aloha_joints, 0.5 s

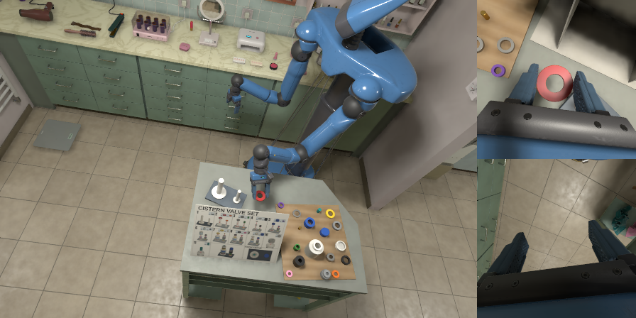R joints 34 -6 118 0 -112 -34, 335 -389 837, 0 0 -100, 0 100 0, 94. L joints -6 25 100 -40 -111 -121, 587 300 1000, 18 58 -79, 95 -30 0, 55. Torso joints 673. Base. Camera 1170 714 2287, -38 -41 -83, -86 49 15
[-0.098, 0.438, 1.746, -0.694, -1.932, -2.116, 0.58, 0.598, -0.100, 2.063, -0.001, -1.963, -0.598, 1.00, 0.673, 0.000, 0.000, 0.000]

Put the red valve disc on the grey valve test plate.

[-0.243, 0.675, 1.453, -0.692, -1.914, -2.044, 0.48, 0.598, -0.100, 2.063, 0.000, -1.963, -0.598, 1.00, 0.673, 0.000, 0.000, 0.000]
